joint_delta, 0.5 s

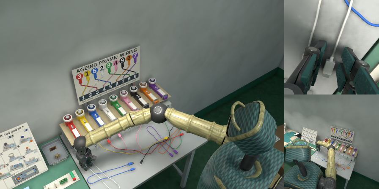R joints 91 -12 63 52 107 70 -123, 827 295 20, 1 0 -100, -6 100 0, 29. Torso joints 668. Camera -10 711 1464, 49 -54 -68, -73 -69 2

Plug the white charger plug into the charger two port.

R500500501499500501499471
